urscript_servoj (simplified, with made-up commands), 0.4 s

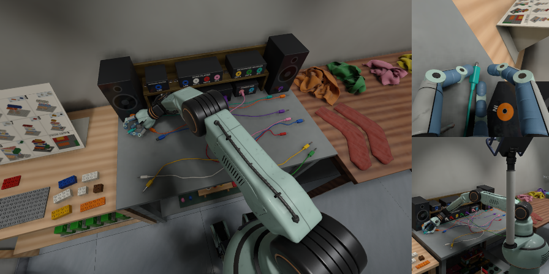R joints -19 70 54 -107 -52 122, 600 426 20, 4 84 -54, 90 21 39, 27, tips 0 -21 146, 19 11 146, -17 12 146. Torso joints 260. Base. Head -15 58. Camera 40 192 714, 51 -14 -85, -26 -97 0
servoj([-0.3266, 1.2297, 0.9354, -1.8598, -0.9058, 2.1302])
rq_move(207)
set_thumb([0.000, -0.021, 0.146])
set_index([0.019, 0.011, 0.146])
set_middle([-0.017, 0.012, 0.146])
set_torso([0.260])
set_base([0.000, 0.000, 0.0000])
set_head([-0.2621, 1.0126])

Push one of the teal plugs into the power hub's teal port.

servoj([-0.3264, 1.2373, 0.9290, -1.8604, -0.9045, 2.1303])
rq_move(226)
set_thumb([0.000, -0.015, 0.146])
set_index([0.013, 0.008, 0.146])
set_middle([-0.013, 0.007, 0.146])
set_head([-0.2598, 1.0110])
